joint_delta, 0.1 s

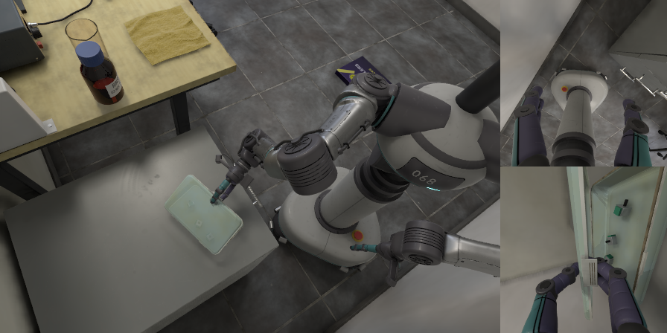R joints 103 12 -42 126 -18 97 -147, 307 -397 686, 90 -25 -35, -34 10 -94, 0, tips 0 -7 96, 8 4 96, -8 4 96. L joints 113 7 64 106 109 64 -2, 276 -9 707, 0 0 -100, 0 -100 0, 83, tips 0 50 96, 8 -49 97, -8 -49 97. Torso joints 103. Camera 516 -296 1363, -44 -8 -90, -41 91 12

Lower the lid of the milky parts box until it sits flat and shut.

R520472472499462428530500t500525480i500480488m500482488 L500500500499500500500500
